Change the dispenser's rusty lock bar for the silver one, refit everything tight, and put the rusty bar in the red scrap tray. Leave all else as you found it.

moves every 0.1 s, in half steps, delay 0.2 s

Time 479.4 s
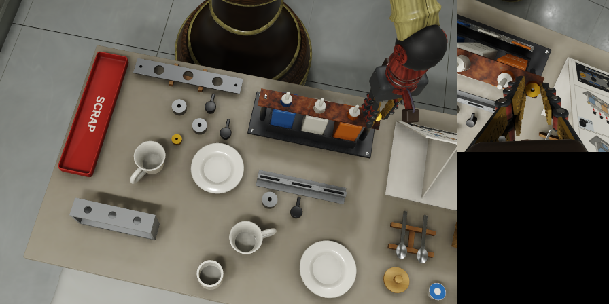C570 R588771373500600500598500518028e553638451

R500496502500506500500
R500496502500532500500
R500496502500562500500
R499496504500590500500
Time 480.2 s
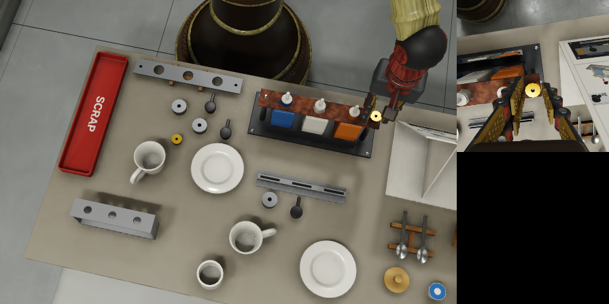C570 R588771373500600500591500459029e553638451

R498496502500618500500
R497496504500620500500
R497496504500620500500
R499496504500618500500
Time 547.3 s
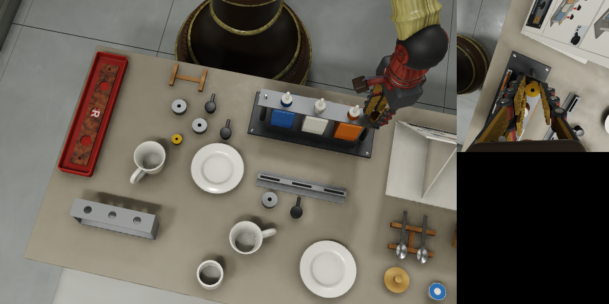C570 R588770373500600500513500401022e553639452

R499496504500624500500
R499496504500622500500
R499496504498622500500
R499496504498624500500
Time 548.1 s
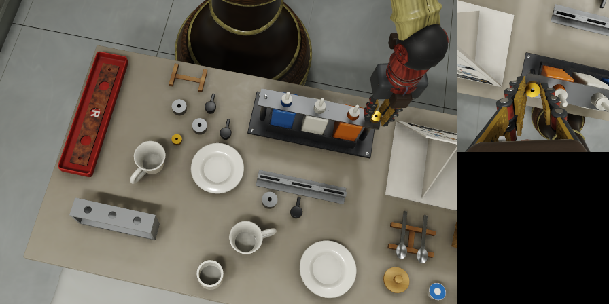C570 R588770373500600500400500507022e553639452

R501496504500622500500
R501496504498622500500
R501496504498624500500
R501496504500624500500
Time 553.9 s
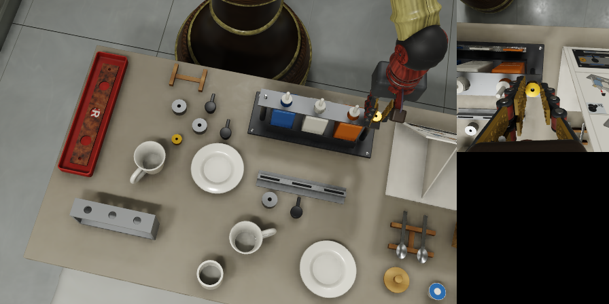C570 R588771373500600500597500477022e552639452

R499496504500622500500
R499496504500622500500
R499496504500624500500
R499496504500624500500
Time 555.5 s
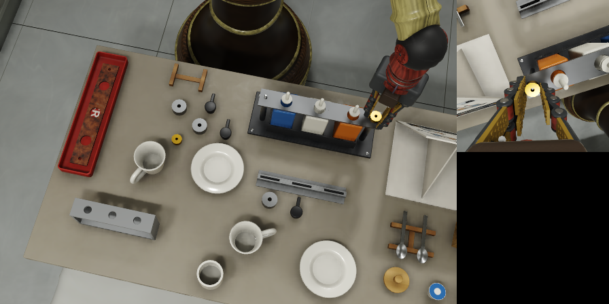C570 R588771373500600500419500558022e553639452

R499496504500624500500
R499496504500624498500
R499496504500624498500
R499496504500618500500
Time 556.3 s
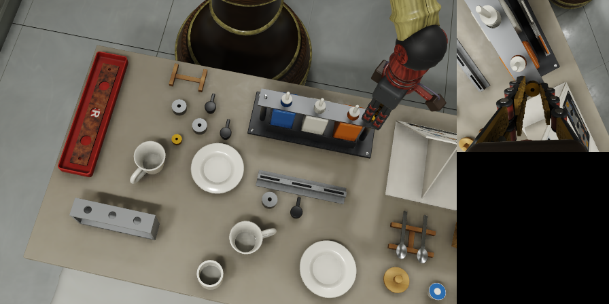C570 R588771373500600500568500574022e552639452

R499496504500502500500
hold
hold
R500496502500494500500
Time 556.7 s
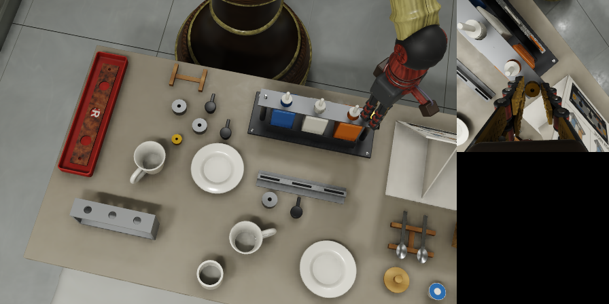C570 R588771373500600500579500561029e552639452

R500496502500468500500
R499496504500436500500
R499496504500406500500
R499494504500388500500
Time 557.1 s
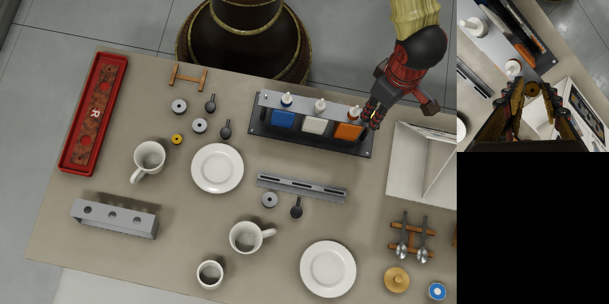C570 R588771373500600500573500568029e552640452

R499494504500378500500
R497496504498376500500
R498498502498376500500
R498496502500378500500
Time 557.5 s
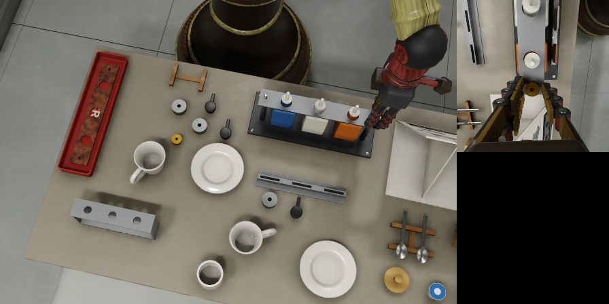C570 R588771373500600500507500600029e552639452

R500496502500378502500
R500496502500376500500
R499496504500376500500
R498496502500378500500
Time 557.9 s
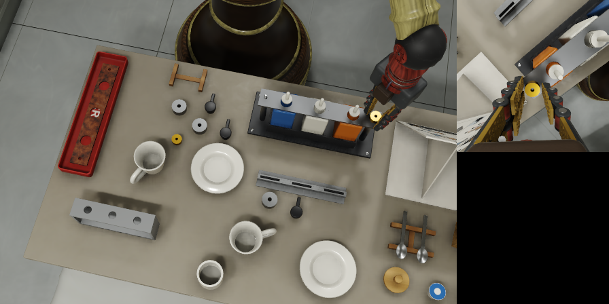C570 R588771373500600500420500560029e552639452

R500496502500378502500
R500496502500376500500
R500496502500376500500
R500496502500376500500
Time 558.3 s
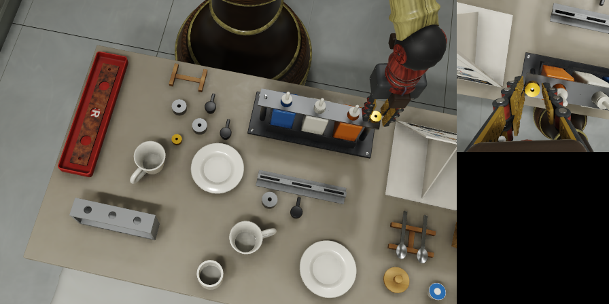C570 R587771373500600500401500487029e552640452

R499496504500378500500
R501496504500378500500
R500496502498376500500
R500496502498376500500
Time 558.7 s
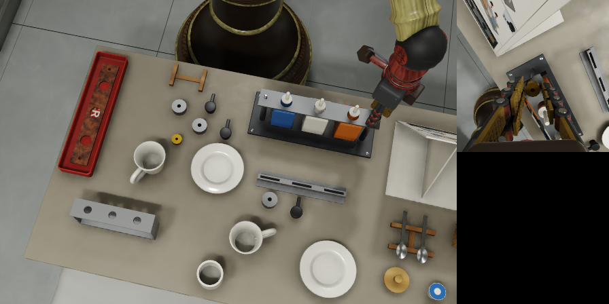C570 R588771373500600500447500415029e552640451

R499496504500376500500
R501496504500378500500
R502496502500378500500
R500496502498376500500
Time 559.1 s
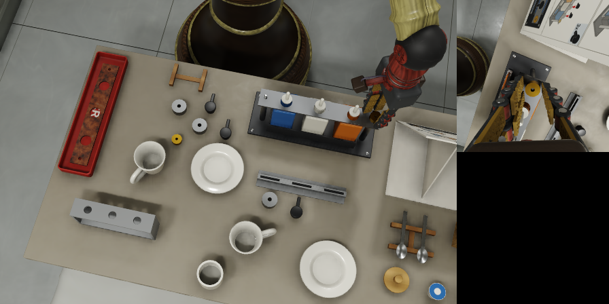C570 R588771373500600500533500405029e552640451

R499496504498376500500
R499496504500382500500
R499496504500404500500
R499496504500432500488
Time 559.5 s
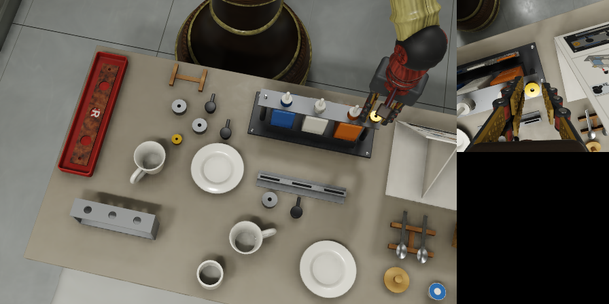C570 R588771373500600500594500465029e552640452

R499496504498464500500
Re509504487
R499496504500498500500
hold
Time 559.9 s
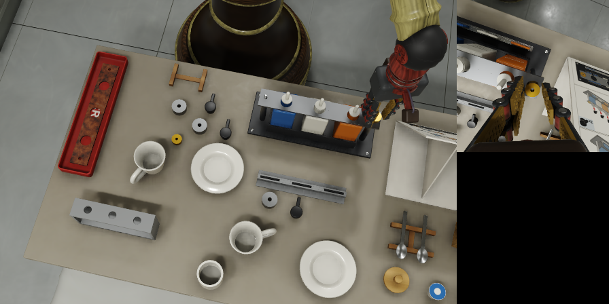C570 R588771373500600500599500517029e552639452

hold
hold
hold
hold
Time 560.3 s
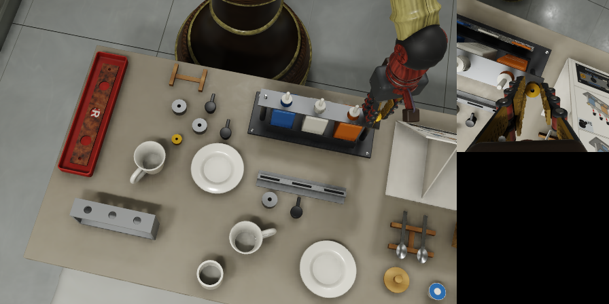C570 R588771373500600500598500518023e553639451

hold
R500496502500532500500
R500496502500568500500
R500496502500596500500
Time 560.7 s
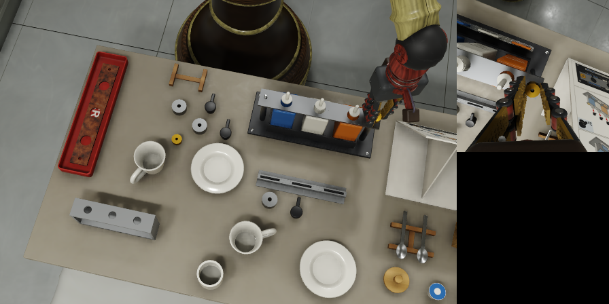C570 R588771373500600500598500518022e553639451

R500496502498612500500
R500496502498622500500
R500496502500624500500
R500496502500624500500
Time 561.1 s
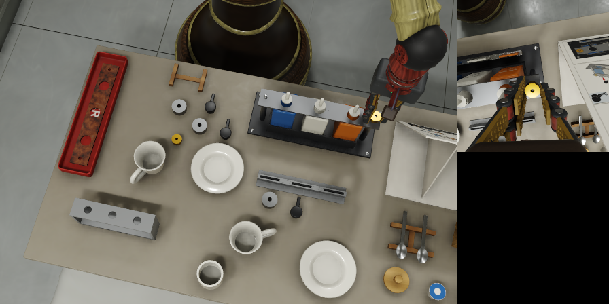C570 R588771373500600500590500457022e553639451

R497496504500622500500
R497496504500622500500
R497496504500624498500
R497496504500624500500
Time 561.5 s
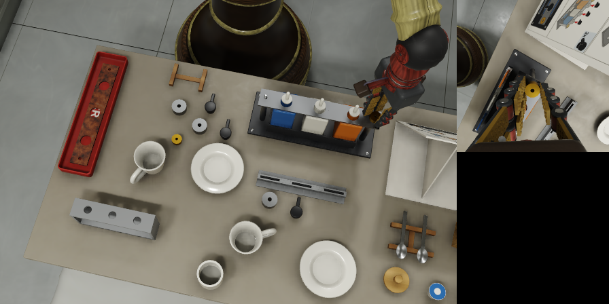C570 R588771373500600500524500403022e553639451

R497496504500624500500
R499496504500624500500
R499496506500624500500
R499496506500622500500
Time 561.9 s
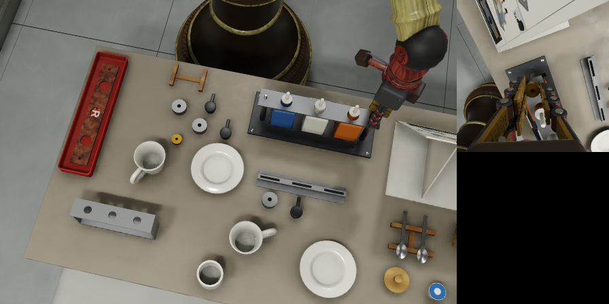C570 R588771373500600500440500420022e553639451

R499496506500622500500
R499496506500624500500
R499496506500624498500
R499496506500624498500
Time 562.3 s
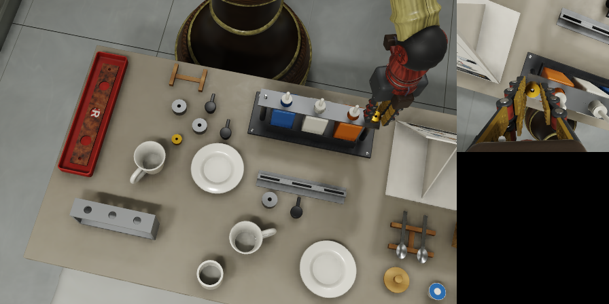C570 R587771373500600500400500496022e553639451

R499496504500622500500
R501496504500622500500
R501496504500624500500
R501496504500624500500
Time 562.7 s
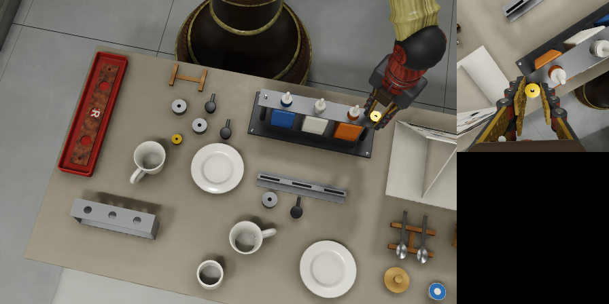C570 R587771373500600500442500581022e552639451

R501496504500624500500
R501496504500624500500
R501496504498618500500
R499496504498596500500
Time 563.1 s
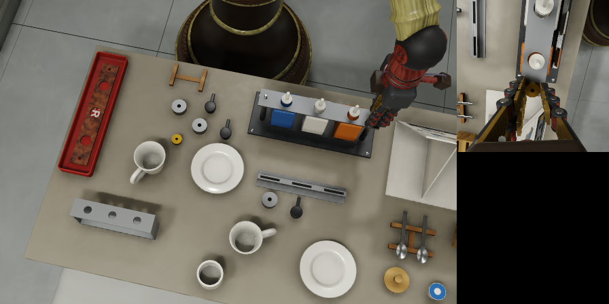C570 R588771373500600500527500596022e553639451

R500496502500568500510
R500496502500536500507
hold
hold
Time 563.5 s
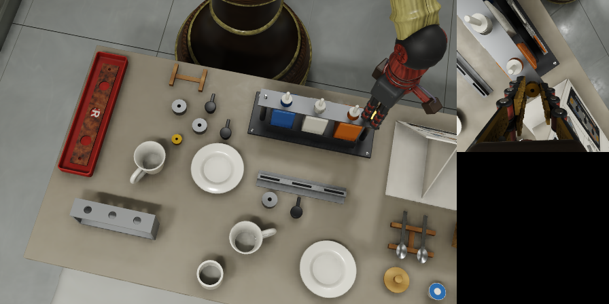C570 R588771373500600500577500563022e553639451

R499496504500500500500
hold
R499496504500496500500
R500494502500470500500
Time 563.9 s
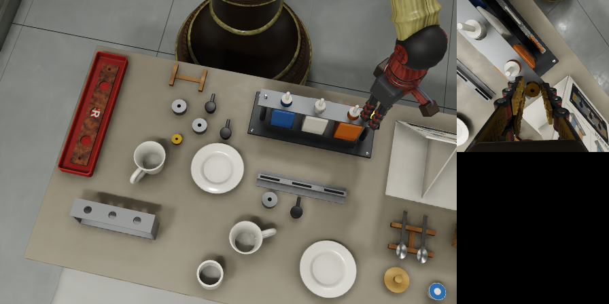C570 R588771373500600500579500561029e553639451

R500496502500438500500
R500496502500410500500
R499496504500394500500
R499496504500386500500
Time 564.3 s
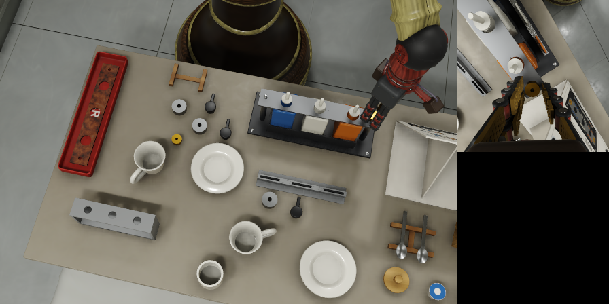C570 R588771373500600500564500577029e553639451

R499496504500384500500
R499496504500384500500
R498496502500384500500
R498496502500384500500
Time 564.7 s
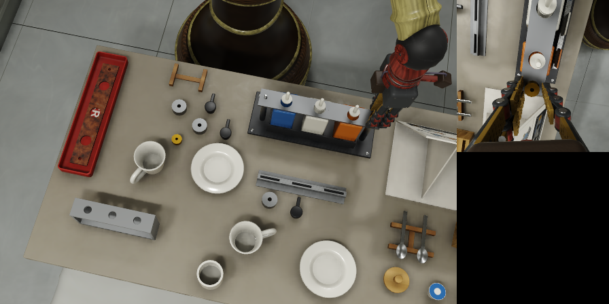C570 R588771373500600500480500598029e553639451

R498496502500384500500
R500496502500384500500
R500496502500384500500
R500496502500382500500
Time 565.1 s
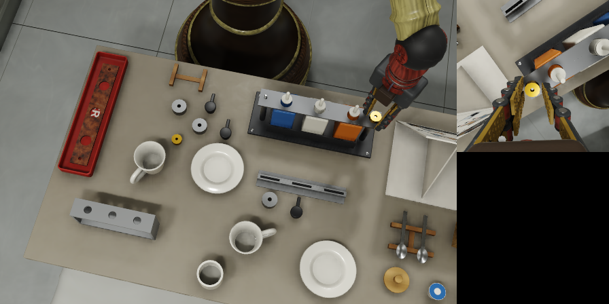C570 R587771373500600500414500551029e552639451

R500496502500382500500
R500496502500384500500
R500496502500388500500
R499496504500410500500
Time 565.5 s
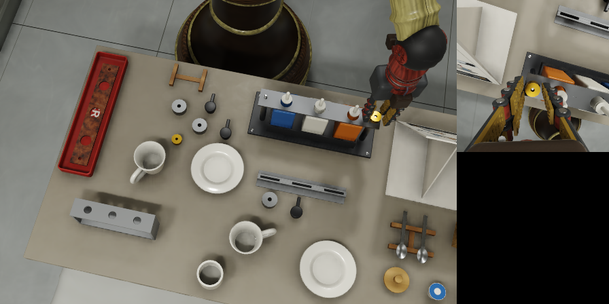C570 R588771373500600500405500470029e552640451

R499496504500436500480
R499496504500466500500
hold
hold
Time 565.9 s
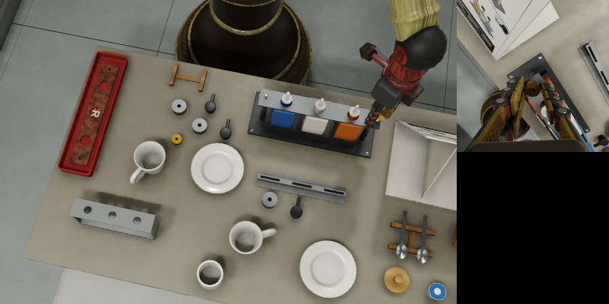C570 R588771373500600500437500422029e552640451

hold
hold
hold
hold
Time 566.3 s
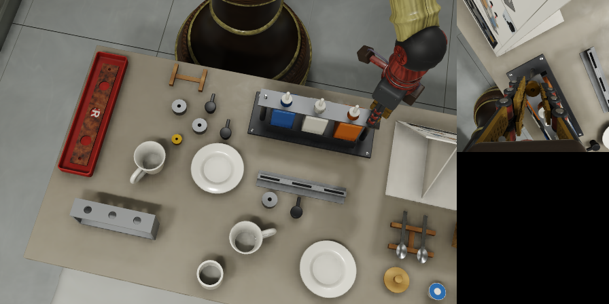C570 R588771373500600500438500421023e552640451

hold
hold
hold
hold
